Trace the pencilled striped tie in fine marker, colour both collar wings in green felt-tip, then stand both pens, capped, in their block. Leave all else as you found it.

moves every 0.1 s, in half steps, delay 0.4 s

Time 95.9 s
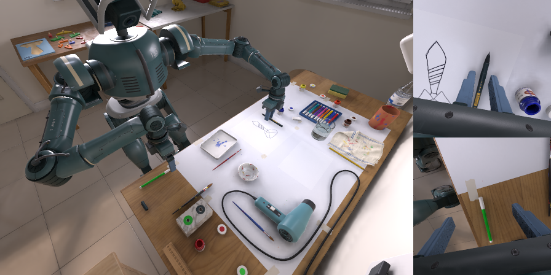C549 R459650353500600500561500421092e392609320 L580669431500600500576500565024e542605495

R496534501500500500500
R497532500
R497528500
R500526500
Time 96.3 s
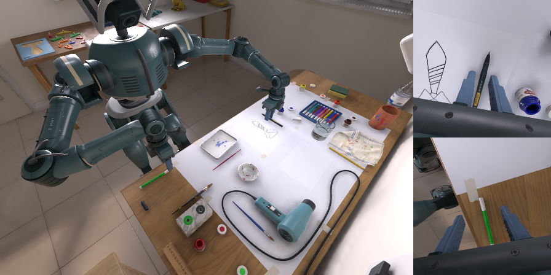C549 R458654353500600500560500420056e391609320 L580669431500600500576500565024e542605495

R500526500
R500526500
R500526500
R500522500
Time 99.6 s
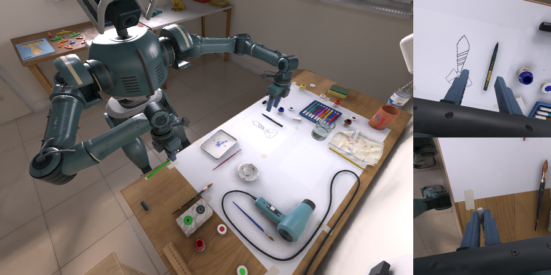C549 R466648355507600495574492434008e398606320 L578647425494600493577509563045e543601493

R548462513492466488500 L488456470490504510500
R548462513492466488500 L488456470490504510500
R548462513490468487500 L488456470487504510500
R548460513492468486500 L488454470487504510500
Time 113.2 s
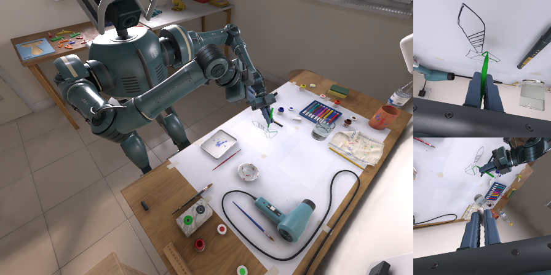C549 R535593376560572535499456590008e437587340 L577658411534559427590500543007e532598516

L510502496
L500506500
L499506501
L500504503
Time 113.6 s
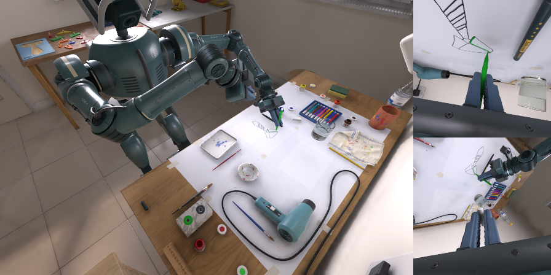C549 R535593376560572535499456590008e437587340 L586657406534559427591500543007e535603511

L501502507
L501502510
L498502510
L497502508
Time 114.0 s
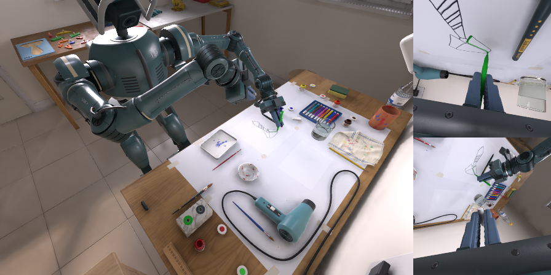C549 R535593376560572535499456590008e437587340 L586658406535559427590500543007e535603510

L497502508
L497502506
L496502504
L491502503
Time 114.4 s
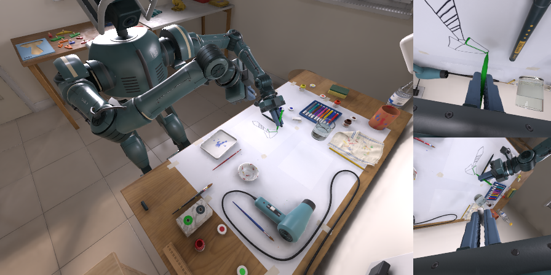C549 R535593376560572535499456590008e437587340 L586658407535559427590500543007e535602511

L489502503
L487502501
L486502502
L482502504
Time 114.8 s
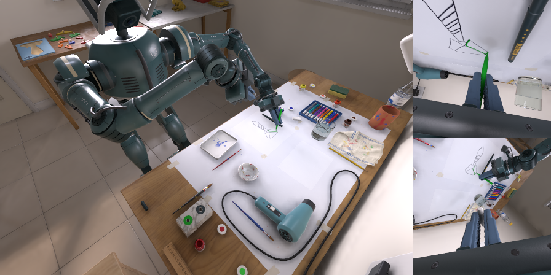C549 R535593376560572535499456590008e437587340 L586658409535559427590499543007e534601512

L479502504
L479502504
L479502504
L482502504
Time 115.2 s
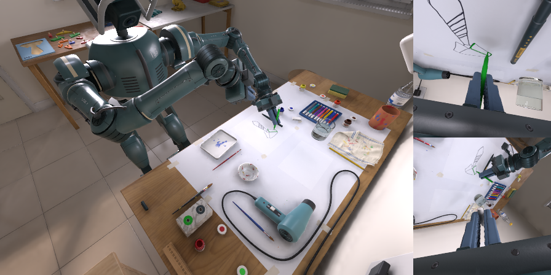C549 R535593376560572535499456590008e437587340 L583658409535559427590499543007e534600513

L484502504
L487502504
L491502503
L494502500
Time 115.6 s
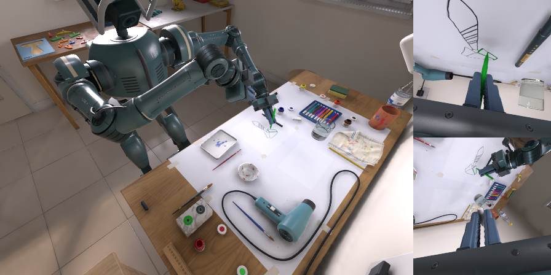C549 R535593376560572535499456590008e437587340 L579658410535559427590499543007e533599515

L499502499
L504502499
L507502499
L502502496
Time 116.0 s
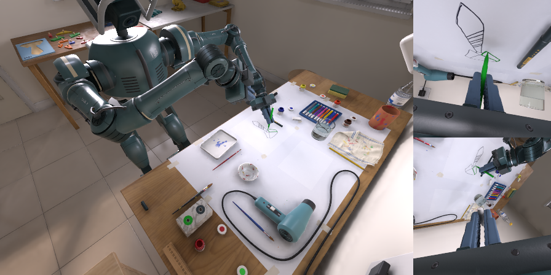C549 R535593376560572535499456590008e437587340 L577658411535559427590499543007e532598516

L496502496
L499502496
L506502497
L511502497
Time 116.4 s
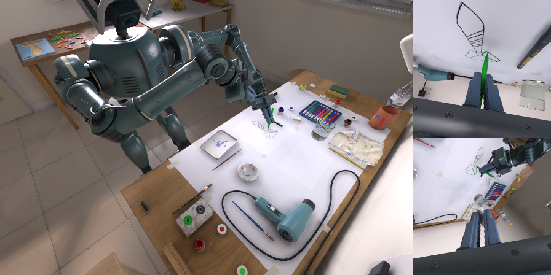C549 R535593376560572535499456590008e437587340 L577658411534559427591500542007e532598516

L513502499
L504502499
L497502497
hold
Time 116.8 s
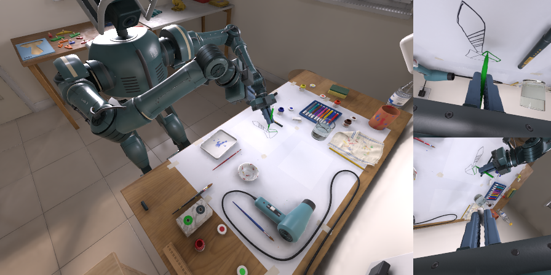C549 R535593376560572535499456590008e437587340 L577658410534559427591500542007e532598515

L497502497
hold
hold
L493502498
